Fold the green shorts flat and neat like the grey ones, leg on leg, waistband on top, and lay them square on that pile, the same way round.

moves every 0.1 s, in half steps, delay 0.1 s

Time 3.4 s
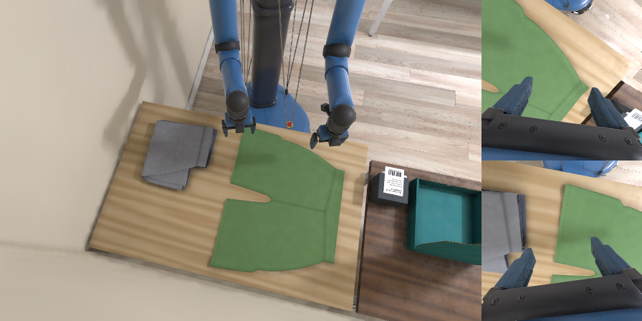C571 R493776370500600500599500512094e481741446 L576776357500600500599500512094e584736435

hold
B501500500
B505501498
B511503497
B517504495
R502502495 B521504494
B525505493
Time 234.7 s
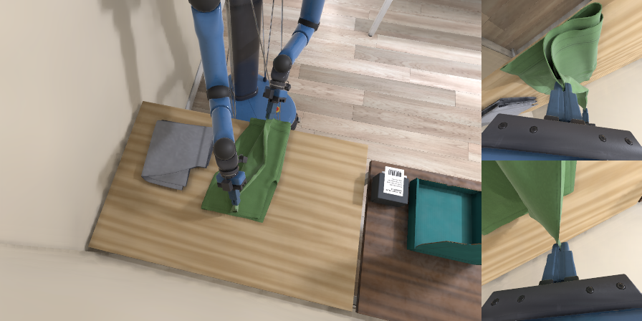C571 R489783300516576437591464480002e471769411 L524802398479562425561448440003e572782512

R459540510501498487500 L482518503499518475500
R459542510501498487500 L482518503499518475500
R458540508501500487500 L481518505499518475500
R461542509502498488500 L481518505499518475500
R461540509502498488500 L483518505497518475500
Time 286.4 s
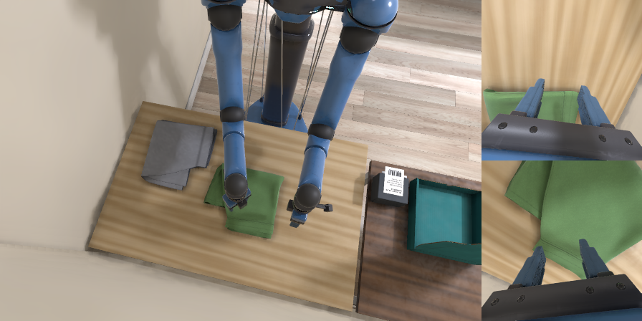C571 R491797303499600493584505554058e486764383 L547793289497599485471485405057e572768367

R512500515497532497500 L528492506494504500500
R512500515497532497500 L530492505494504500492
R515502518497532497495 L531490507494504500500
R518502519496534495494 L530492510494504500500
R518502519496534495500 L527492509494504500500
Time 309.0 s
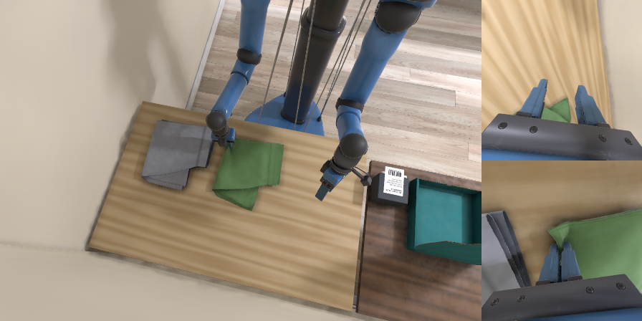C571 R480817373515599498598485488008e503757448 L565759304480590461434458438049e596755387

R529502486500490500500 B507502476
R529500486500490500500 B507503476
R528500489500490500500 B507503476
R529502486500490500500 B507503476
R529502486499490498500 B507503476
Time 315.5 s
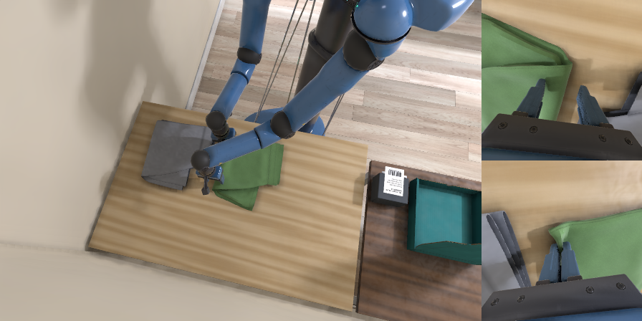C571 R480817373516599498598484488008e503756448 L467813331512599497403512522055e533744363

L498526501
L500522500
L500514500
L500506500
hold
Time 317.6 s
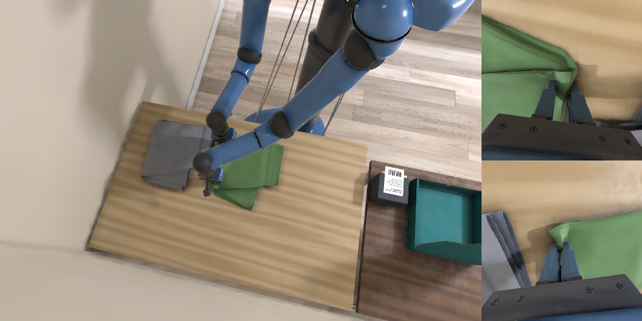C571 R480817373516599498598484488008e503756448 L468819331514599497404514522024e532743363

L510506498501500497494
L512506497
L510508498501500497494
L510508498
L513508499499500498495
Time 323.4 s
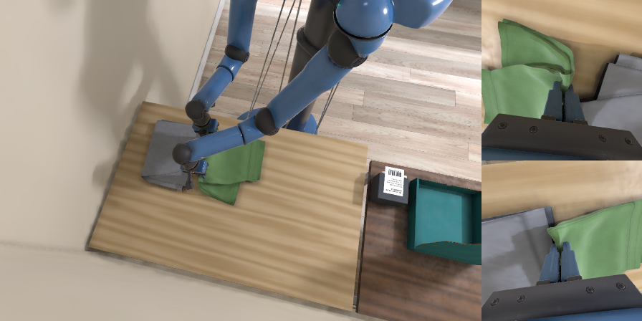C571 R460805378516599497597483484007e487756451 L451805335517599497403517519008e515742366

B525467500
B519474500
R506496500 B512484500
hold
hold
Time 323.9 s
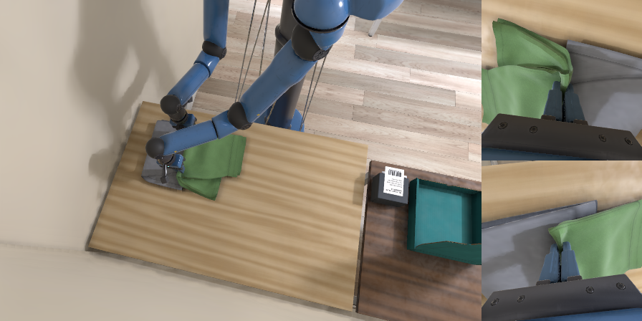C571 R439805383517598497597482484007e467756455 L430805340518598496403518519008e495741371

hold
hold
hold
hold
hold
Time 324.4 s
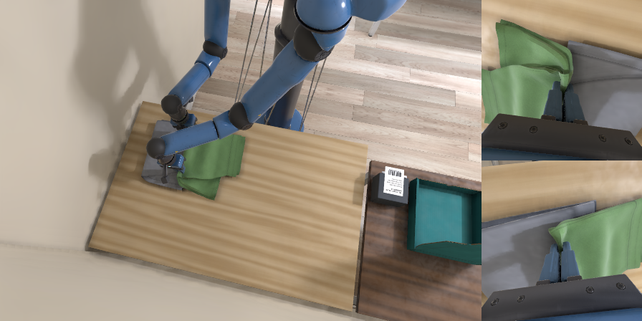C571 R440805383517599497597483484007e467756455 L431805340517599497403517519008e495742371

hold
hold
B501499500
B505493500
B513482500
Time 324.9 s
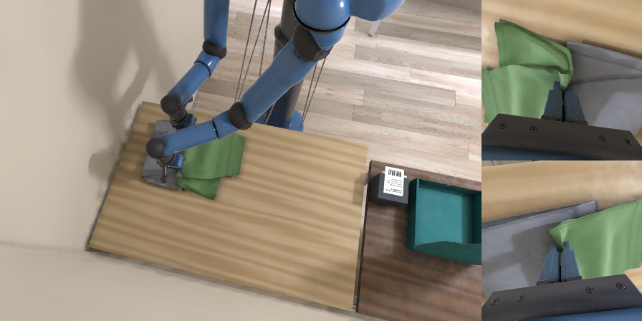C571 R440805383517599497597483484007e467756456 L431805340517599497403517519008e495742371

B520472500
B525465500
B527463500
B525465500
B520471500
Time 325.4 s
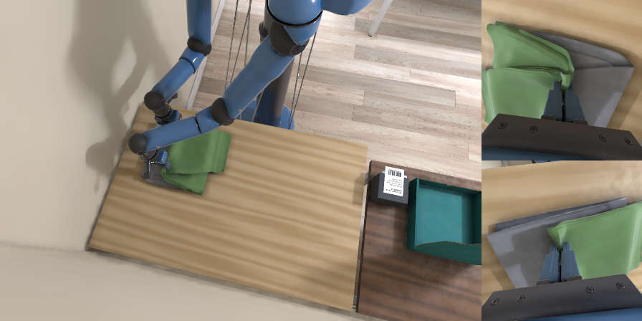C571 R421805388517598497597483484007e449756460 L412805345517598496403518519008e477742376

B513481500
B506493500
hold
hold
hold
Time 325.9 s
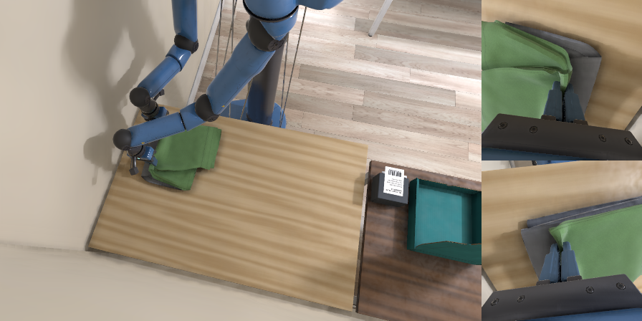C571 R411805391517598497597483484007e438756463 L402805348517598496403518519008e466741379

hold
hold
hold
hold
hold
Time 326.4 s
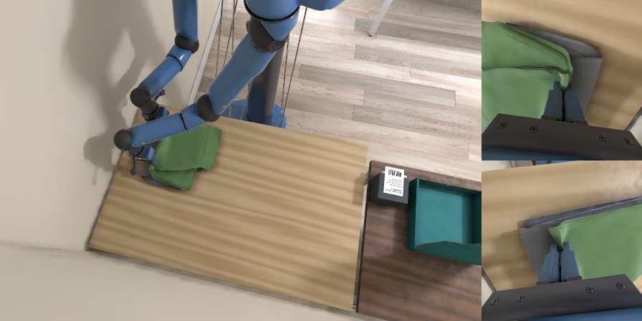C571 R411805391517598497597483484007e438756463 L402805348517598496403518519008e467742379

R498500501 L500500500
R494502502 L494502502
R490504502 L491504504
R488506503501500502500 L490506502
R486506503 L488508503499498503500
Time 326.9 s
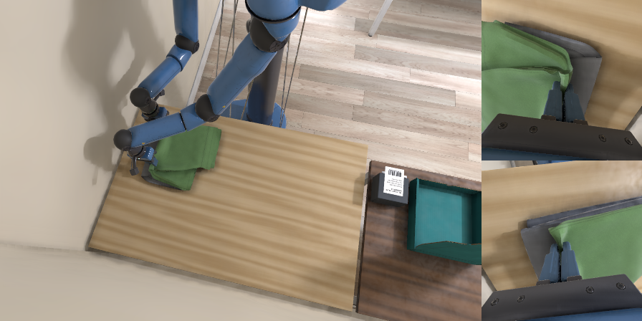C571 R410805391517599497597483484007e438756463 L401805348517598497403517519008e466741378

R484508504 L488508503
R484508504501500502500 L486508503
R484508502 L486508503501498502500
R482510503500498504500 L486510503501498504500
R482510503 L486510503
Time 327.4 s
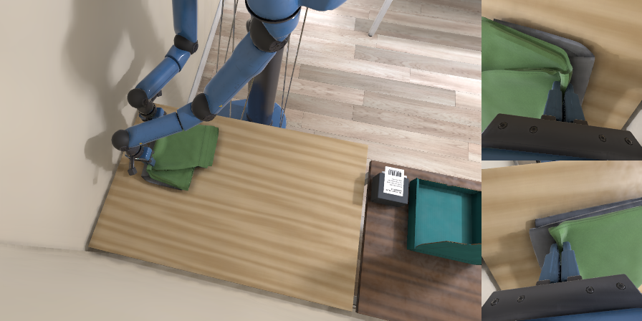C571 R406808392516599498597484484008e437756462 L398808348516599496403516518008e463739378

R484508504501500504500 L486506503500500504500
R486506503 L488504503
R488504503500500504500 L490504502501500504500
R490504502 L490502502
R494504502501500504500
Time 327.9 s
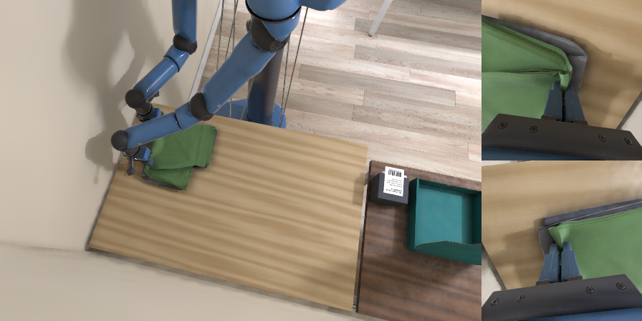C571 R402809393513599497598486484008e436756462 L395810349513599497402513517008e461737378

R496504501
hold
hold
R498502501500500500514 L498500501500500500506
R498502501500500500506
hold
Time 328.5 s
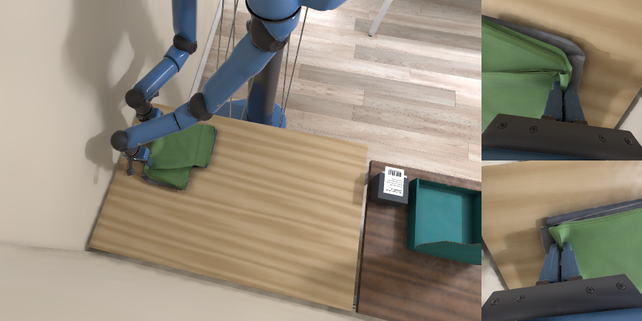C571 R402809393513599498598487484008e436756462 L394810349513599497402513517008e461737378

hold
R500500500501500502506 L500500500501500502508
R500498500 L500500500
R498498501501500502515 L498500501499500503508
R494498500 L494498502
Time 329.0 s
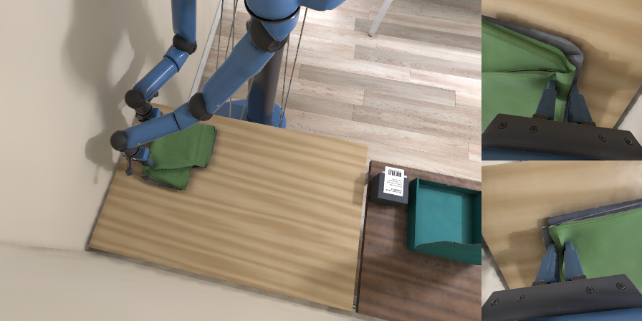C571 R401810393512599498598488484017e436756462 L394810349512599498402512518023e461737378

R492500501500500504507 L492498501501500502507
R490500502 L490498502501500504500
R493498503501500504503 L492500501
R492498501 L493498503501500504500
R492498501501500502500 L493498503
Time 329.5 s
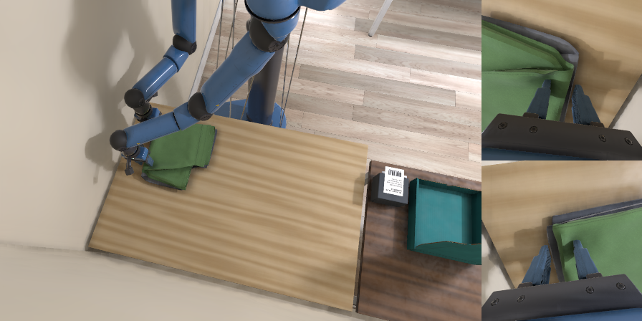C571 R399809393509600499598491484040e436756462 L392810350510600498402510518038e460737378

R494498502499500503500 L494498500
R496500501 L496498500499500503506
R496500501501500502500 L496498500
R498494501 L498496501
R500486500 L500488500
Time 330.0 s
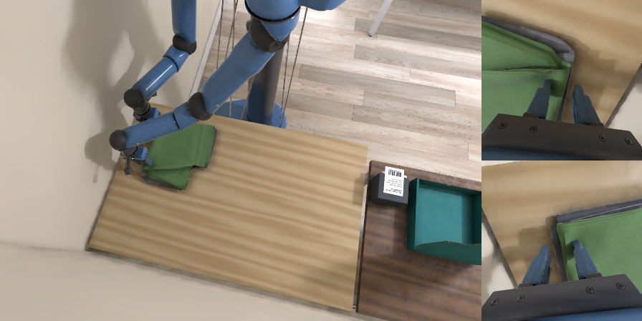C571 R398809394507600499598493484040e436756462 L390809350507600498402507517041e460736378

R502478499 L503478501500500500497
R502470499 L504468500
R508462499498500501500 L506462498499500503500
R514458497493500505500 L511458496495500504500
R517460495494500507500 L517458495493500505500
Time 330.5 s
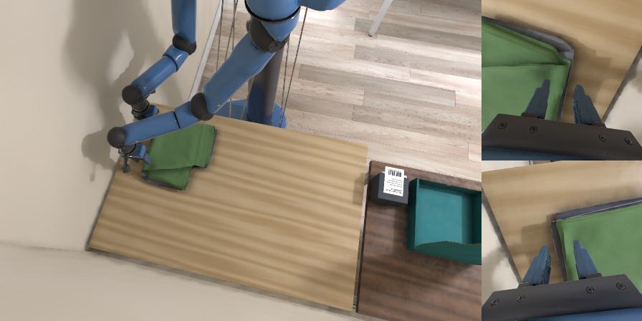C571 R398802393507600498598493484040e436756462 L391803350506600497402507517041e462738378

R517462495495500504500 L518462497495500504500
R516470496495500504500 L516470496497500503500
R511478496 L511478496496500501500
R507486497498500501500 L507488497
hold
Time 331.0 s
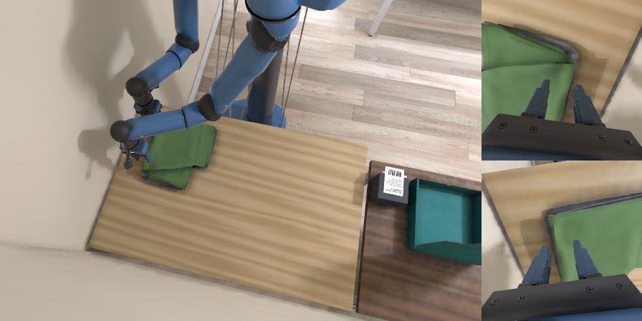C571 R402793392502600493599497485040e438756464 L395793349502600493402504517041e468743380

L500500500500500500500
L500500500
hold
hold
hold
L502500499
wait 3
R504490500496500501505 L506490498500500504504
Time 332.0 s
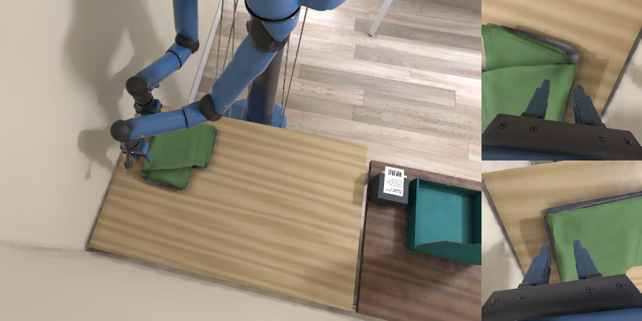C571 R403793392502600492599497484040e438756464 L395793348502600492402504517041e469743380

R508480499493500503512 L513480495498500507512
R514472497491500504500 L523472493495500510500
R519464495489500504523 L532464489494500513521
R524460495485502506500 L541460488496500517500
R526458494483502507510 L543458489496500517510
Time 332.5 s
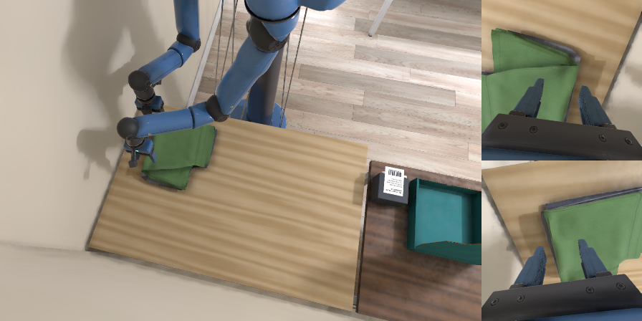C571 R405787391499599486599499485062e440757466 L400787347494599490402496517062e475747381

R528456495483500507500 L547458488496498517500
R531458496483500507507 L549458489494498517507
R531460496483500505500 L552460490493498516500
R532462498482500503507 L552462490495498515507
R532466498482500503500 L554466490495498515500
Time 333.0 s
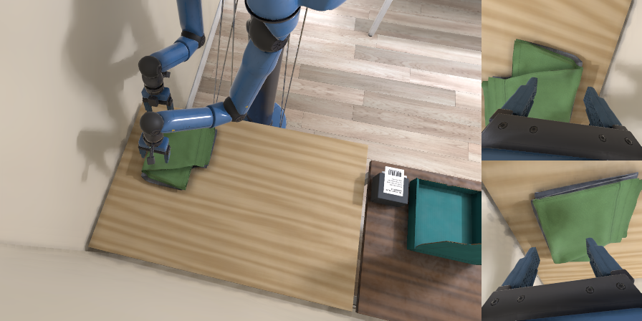C571 R413775390493595470599502484079e444758472 L413775344478596485403481517079e490754385

R534468499483500505505 L555468491495498515505
R532472500486500503500 L551472493494498513500
R526476501488500503503 L545478493495498510503
R520482501490500502500 L535484495497498508500
R514488499492500501500 L525488497
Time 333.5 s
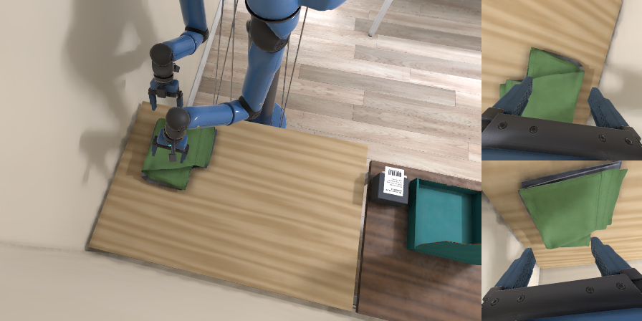C571 R422767390490589456598503483094e447758479 L427767341465592480407468516094e503757389

R508494499 L512494497499500503500
hold
L500500500
hold
hold
